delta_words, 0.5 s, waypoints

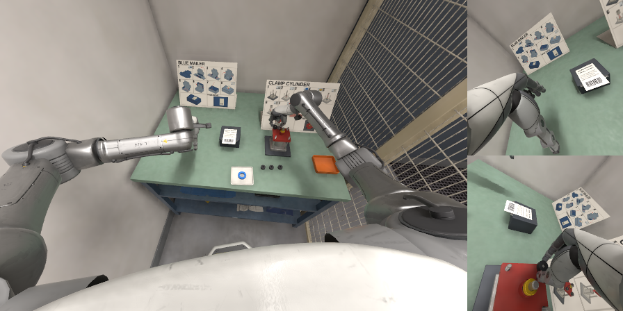R 236 617 640, 1 100 0, -81 0 58, 11, tips 15 32 134, 17 71 136, 7 47 73, -11 44 64. L -173 547 493, 0 100 0, 16 0 -99, 104, tips 9 10 133, 25 -112 135, 6 -113 135, -11 -113 131. Base. Camera 755, 0 82 58, 100 0 0

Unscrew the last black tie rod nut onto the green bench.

R near 1 cw 54 open 5t500497500i500503500m500500500r500500500 L up 1 near 1 tipaway 0 B500500500
